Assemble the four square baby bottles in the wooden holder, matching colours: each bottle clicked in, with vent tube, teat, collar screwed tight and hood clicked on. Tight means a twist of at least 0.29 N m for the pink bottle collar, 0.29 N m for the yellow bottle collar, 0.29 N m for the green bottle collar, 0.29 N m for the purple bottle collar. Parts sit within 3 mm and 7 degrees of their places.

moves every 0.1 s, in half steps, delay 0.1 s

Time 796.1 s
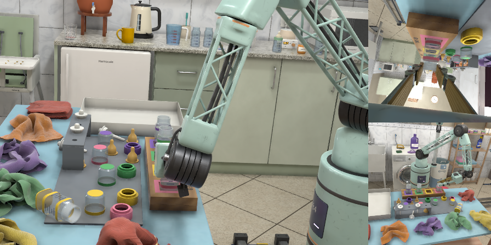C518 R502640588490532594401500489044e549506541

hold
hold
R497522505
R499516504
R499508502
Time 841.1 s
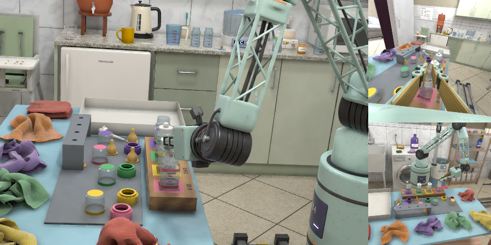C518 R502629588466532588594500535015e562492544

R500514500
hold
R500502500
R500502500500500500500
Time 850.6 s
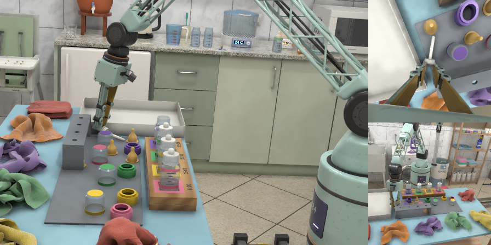C518 R435661707480598502467496406024e533499671

R498514499
hold
hold
R500500500500500500488
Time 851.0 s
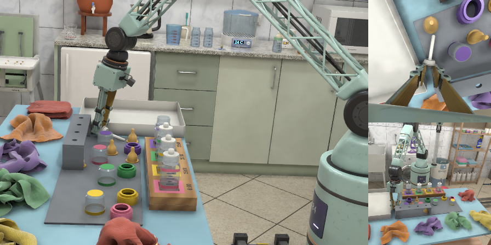C518 R434664707480598502467496406024e531501672

hold
hold
hold
hold
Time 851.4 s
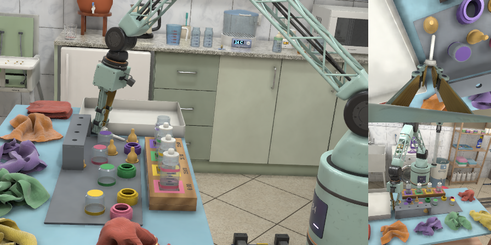C518 R434664707480598502467496406016e531501671

hold
R500500500500500500495
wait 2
R500488500
R502472500498498500500
R506450499494492501500
R507438496489484505500
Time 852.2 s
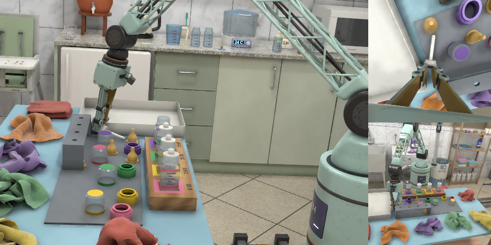C518 R434661706480598502467495406015e533499671

R513438493483478506500
R517446492480474509500
R519450491476470512500
R520450491477470514500
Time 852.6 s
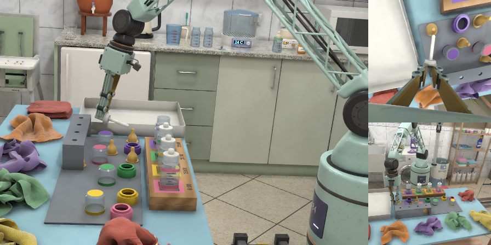C518 R437648705476597490482485403015e541493674

R522454489477470514500
R528454487477472516500
R530456487478472518500
R531458484478472518500
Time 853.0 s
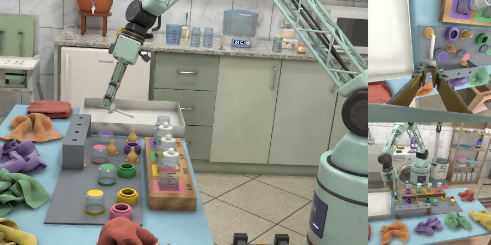C518 R442638703470591471505471405015e548489681

R533462484478472518500
R535462483478474520500
R535464483479474524500
R537464483481474523500
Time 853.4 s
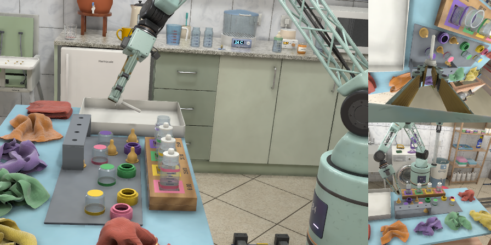C518 R449629699465581452529461413015e555487687

R539466482481476523500
R541468482479478526500
R540470480479478526500
R540472480480478527500
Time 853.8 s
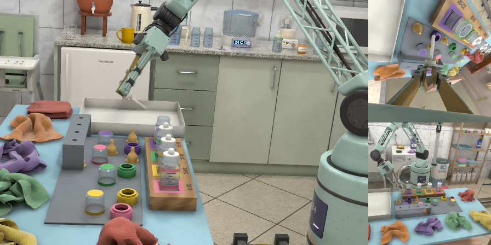C518 R457622695461567437550459424015e560486693

R542474480482478527500
R545474481482480529500
R544476479480482529500
R544478479480482529500
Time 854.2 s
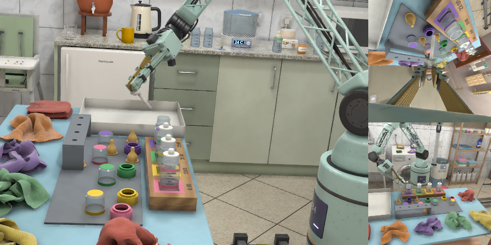C518 R467616691458551425568463437015e563488699

R545480481483484531500
R545480481483484531500
R546482479481486533500
R546484479481488533500
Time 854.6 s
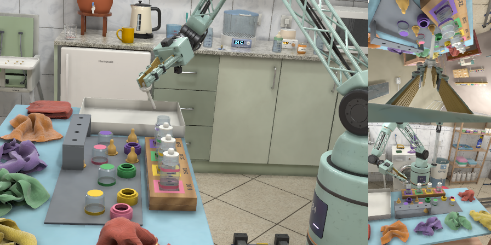C518 R476611686457532416582475448015e565491706

R548486478483490533500
R548488478483490533500
R548494478485490530500
R547500481486492526500
